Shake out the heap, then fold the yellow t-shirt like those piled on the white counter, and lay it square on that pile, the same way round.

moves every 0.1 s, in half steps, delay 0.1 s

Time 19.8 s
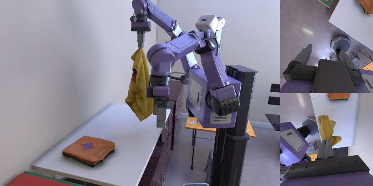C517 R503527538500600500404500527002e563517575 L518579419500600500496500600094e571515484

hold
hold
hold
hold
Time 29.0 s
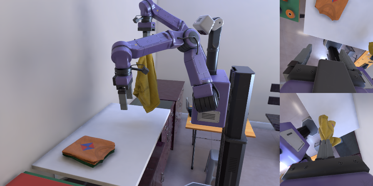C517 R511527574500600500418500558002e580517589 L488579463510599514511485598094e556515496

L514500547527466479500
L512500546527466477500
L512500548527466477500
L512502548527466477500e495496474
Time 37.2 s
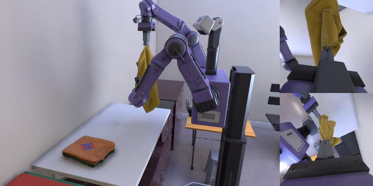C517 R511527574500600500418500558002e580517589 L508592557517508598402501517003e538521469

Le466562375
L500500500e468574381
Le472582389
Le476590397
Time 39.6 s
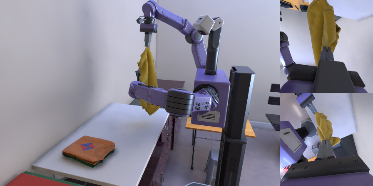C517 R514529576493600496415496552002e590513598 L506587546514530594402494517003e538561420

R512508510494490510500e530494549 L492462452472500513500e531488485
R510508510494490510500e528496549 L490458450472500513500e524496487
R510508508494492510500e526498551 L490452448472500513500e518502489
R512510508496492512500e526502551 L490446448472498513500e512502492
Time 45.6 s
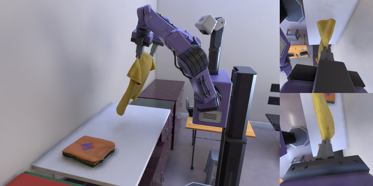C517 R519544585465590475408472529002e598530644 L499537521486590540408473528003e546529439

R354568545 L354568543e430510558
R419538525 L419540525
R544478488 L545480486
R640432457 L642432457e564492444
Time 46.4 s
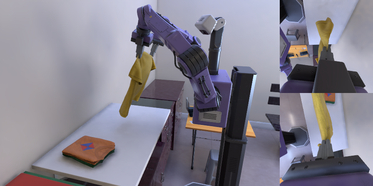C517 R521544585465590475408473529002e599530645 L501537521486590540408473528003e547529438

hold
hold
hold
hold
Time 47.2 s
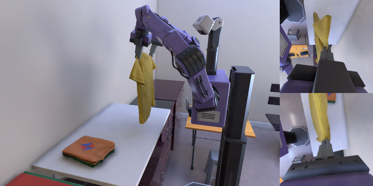C517 R519545585466591474408474529002e599530645 L499538521487591540408474528003e547529438

L498500500
hold
hold
hold
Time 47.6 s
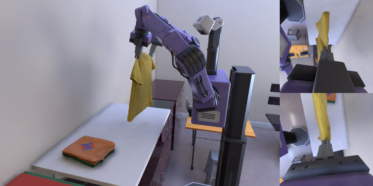C517 R519545586466591474408474529002e599530645 L499538521487591540408474528003e546529438

hold
L502498500
hold
hold
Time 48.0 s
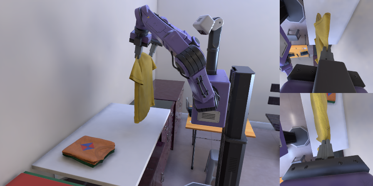C517 R519545586466591475408474529002e599530645 L499538521487591540408474528003e546529438

hold
hold
hold
hold
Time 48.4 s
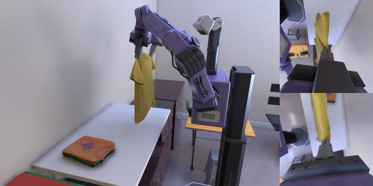C517 R519545586466591475408474529002e599530645 L499537521487591540408474528003e546529438

hold
hold
hold
hold
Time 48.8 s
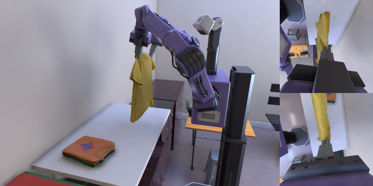C517 R519545586466591475408474529002e599530645 L499538521487591540408474528003e546529438

hold
hold
hold
hold
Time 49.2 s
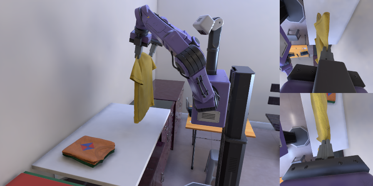C517 R519545586466591475408474529002e599530645 L499538521487591540408474528003e546529438

hold
hold
hold
hold
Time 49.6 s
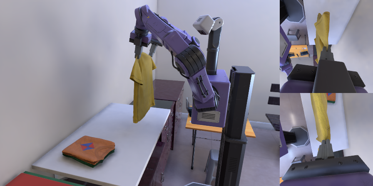C517 R519545586466591475408474529002e599530645 L499538521487591540408474528003e546529438

hold
hold
hold
hold
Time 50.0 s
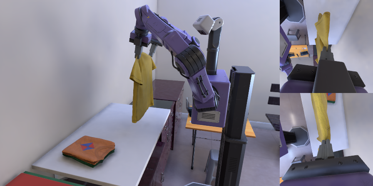C517 R519545586466591475408474529002e599530645 L499538521487591540408474528003e546529438

hold
hold
hold
hold
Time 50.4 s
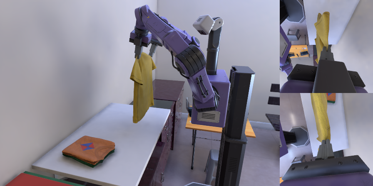C517 R519545586466591475408474529002e599530645 L499538521487591540408474528003e546529438

hold
hold
hold
R500510498494500500500
R498522496488498500500 L500498502
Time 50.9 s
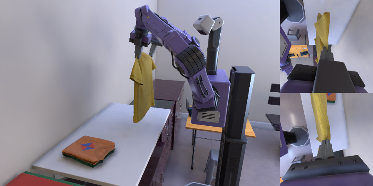C517 R519545585466591474408474529002e599530645 L499538521487591540408474528003e546529438

R498534492482498501500
R496540492478496501500 L500496504502502500500
R496546488476496503500 L502496504
R497550486474496503500 L502494504
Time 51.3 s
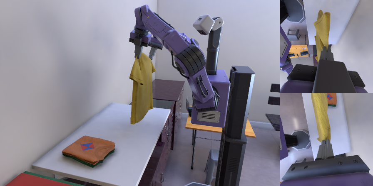C517 R518551584466587464408477530002e599535650 L499537522487591540408474529003e546529439

R497554480472496503500 L502496504502500498500
R495556478470496503500 L502496504
R493562474470496501500 L502496504502500498500
R491566472468496501500 L502494504
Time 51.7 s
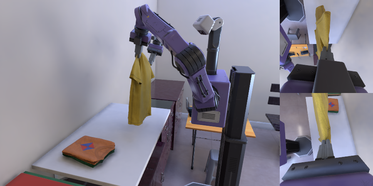C517 R517560581466580450407480531002e599543656 L499536523488590541408474529003e546528439

R489568466468496503500 L502494504504502500500
R489568462468496503500 L502494504
R488568458466496503500 L502494504504500500500
R486568453466496503500 L502496504
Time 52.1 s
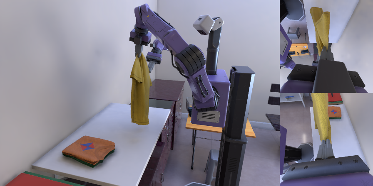C517 R515571575466569436407484532002e598552660 L499536523488590543408474529003e546528439

R484566449466496503500 L502496504502500498500
R484564445466496503500 L502496504
R484560443466496503500 L502494504504502498500
R484558441466496503500 L502494504
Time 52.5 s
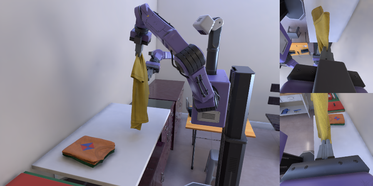C517 R513581567467556424406489533002e595559662 L500535524489589544408475529003e546528440

R482552441466496503500 L502494504
R482548441468496503500 L500494504502500500500
R482544443468496503500 L500494504502500500500
R482538443470496503500 L502496504
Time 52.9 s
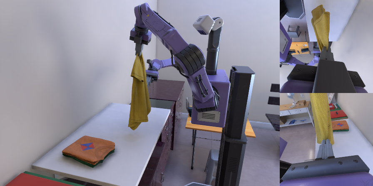C517 R510589557468541414405494532002e588567662 L500534525489589545408474529003e546528440

R484534447470498503500 L502496504504502500500
R484528447472498503500 L502496504
R486524453474498503500 L502496504
R488522456476496503500 L502496502502500498500
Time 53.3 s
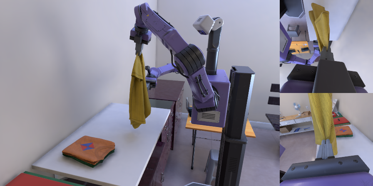C517 R507594549469526409405497531002e581577661 L500534525490588547408474529003e546528440

R489518462478496501500e473580485 L502496502
R491516466480498501528e477578483 L502496502
R493510476486498502500e484556487
hold
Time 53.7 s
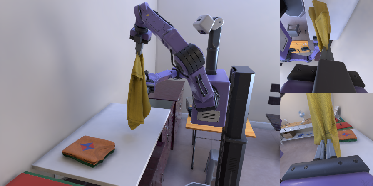C517 R505597543471515406405500530030e577589658 L500533526490588547408474528003e546528440

R498500496496500500500
R502500502498500500526 L500498500
R507498518
R513494538
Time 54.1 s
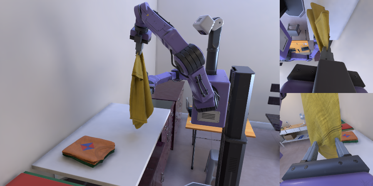C517 R505597543471514405404500530056e577590658 L500533526490588547408474528003e546528440

R518490557
R520490565
R516492549
hold
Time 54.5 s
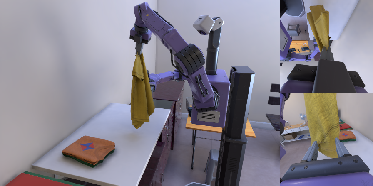C517 R508595552470513405405500530056e585591662 L500533526490588547408474529003e546528440

R504498508
hold
hold
hold
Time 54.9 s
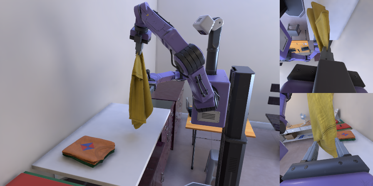C517 R509595553471514405404500529056e586591662 L500533526490588547408474528003e546528440

hold
hold
R502500500 L504498500
R504498498 L506498498
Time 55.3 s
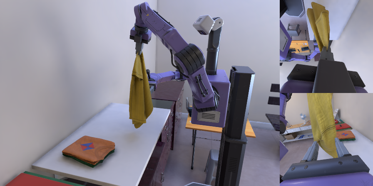C517 R509595553471514405404500529056e586591662 L500533526490588547408474528003e546528440

hold
hold
R502500500
hold
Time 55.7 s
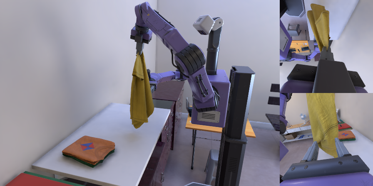C517 R509595553471514405404500530056e586590663 L501533526490588547408474528003e546528440

hold
hold
hold
hold
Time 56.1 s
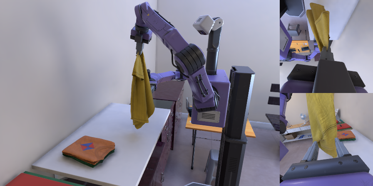C517 R509595553471513405404500529056e586590663 L501533526490588547408474528003e546528440

hold
hold
hold
hold
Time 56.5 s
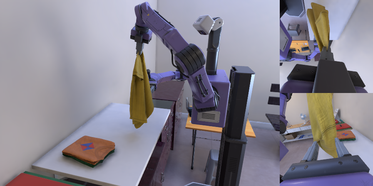C517 R509595553471514405404500529056e586590663 L501533526490588547408474528003e546528440

hold
hold
hold
hold
hold
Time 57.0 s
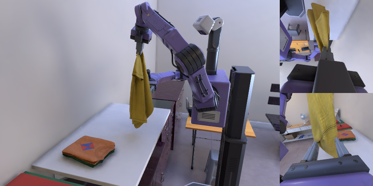C517 R509595553471514405404500530056e586590663 L501533526490588547408474528003e546528440

hold
hold
hold
hold
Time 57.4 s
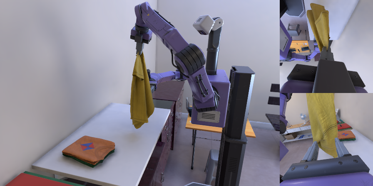C517 R509595553471514405404500529056e586590663 L501533526490588547408474528003e546528440

hold
R500498500 L498498502500516500500
R502498500 L494498502502530500500
R502496502 L490500504502544500500e465512515
L490500504502548500500e461512519
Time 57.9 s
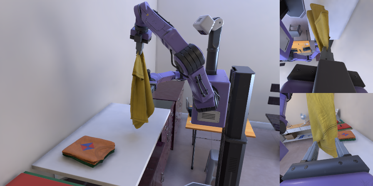C517 R509595553471513405404500529056e587590663 L500533526494588548411474537003e544529441

R502496502 L490500504500550500500e461510525
L490500504500550500500
R504496500 L490500504500550500500
L490500504500550500500
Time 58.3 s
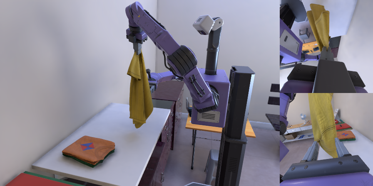C517 R510594553471514405404500530056e587590663 L499533526508588548424474559003e538530445

R502496502 L490500504500548500500
L490500504500548500500
R502496502 L490500504500548500500
L490500504500550500500
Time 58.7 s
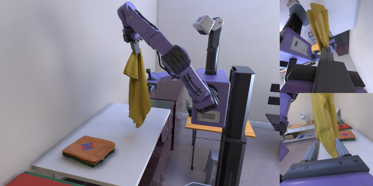C517 R510594554471514405404500530056e587590663 L497533527520588544442474577003e534530452

R504496500 L488500504500550500500
L490500504500550500500
R504496502 L490500504500548500500
L492502506500548500500e494486564
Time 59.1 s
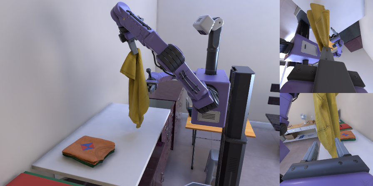C517 R510593554471514405404500530056e588590663 L495533527531587537466474590003e530529460

R502496502 L492502506500542500500e521464571
L494500504500528502500e536458561
L498496500
R502498500
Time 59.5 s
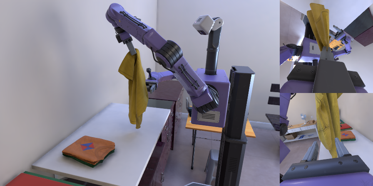C517 R510593554471513405404500529056e588589663 L494533528539587529485475596003e534524470

hold
hold
hold
hold
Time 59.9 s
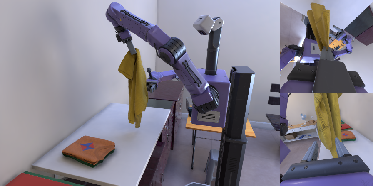C517 R511593554471514405404500529056e588589663 L494533528538588529486474596003e535524470

hold
hold
hold
R500500500
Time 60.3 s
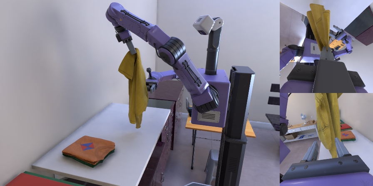C517 R511593554471514405404500529056e588589663 L494533528538588529486474596003e535524470

hold
hold
hold
hold
